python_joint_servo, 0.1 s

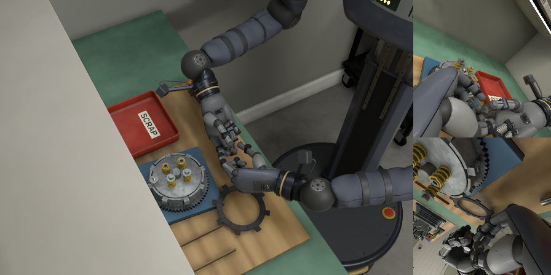R joints -8 13 12 101 77 -78 102, 452 -171 127, 42 89 21, 9 19 -98, 14, tips 15 32 124, 24 60 125, 6 61 125, -10 42 57, -22 41 52. L joints 29 12 -57 74 113 -31 -5, 457 -158 130, -44 -87 -22, -89 45 1, 18, tips 15 -23 124, 15 -70 125, 7 -43 74, -10 -40 66, -21 -39 59. Torso joints 859. Base. Camera 999 203 1117, -44 -36 -82, -63 78 0
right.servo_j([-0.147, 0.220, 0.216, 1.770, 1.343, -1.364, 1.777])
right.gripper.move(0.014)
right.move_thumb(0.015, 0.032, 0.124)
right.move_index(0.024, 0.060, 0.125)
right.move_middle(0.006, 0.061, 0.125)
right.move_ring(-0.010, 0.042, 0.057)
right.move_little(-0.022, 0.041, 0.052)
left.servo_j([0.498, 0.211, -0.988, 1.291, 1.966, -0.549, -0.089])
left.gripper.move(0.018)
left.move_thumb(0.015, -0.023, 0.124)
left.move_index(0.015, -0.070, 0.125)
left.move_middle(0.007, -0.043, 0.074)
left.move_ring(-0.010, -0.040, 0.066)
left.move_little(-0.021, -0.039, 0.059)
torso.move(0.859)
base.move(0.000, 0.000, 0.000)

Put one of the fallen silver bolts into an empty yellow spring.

right.gripper.move(0.000)
right.move_thumb(0.015, 0.040, 0.122)
right.move_index(0.023, 0.057, 0.124)
right.move_middle(0.007, 0.056, 0.124)
right.move_little(-0.021, 0.041, 0.052)
left.servo_j([0.497, 0.209, -0.991, 1.293, 1.961, -0.544, -0.086])
left.move_index(0.015, -0.071, 0.125)
left.move_middle(0.006, -0.044, 0.073)
left.move_ring(-0.010, -0.040, 0.065)
left.move_little(-0.022, -0.039, 0.059)
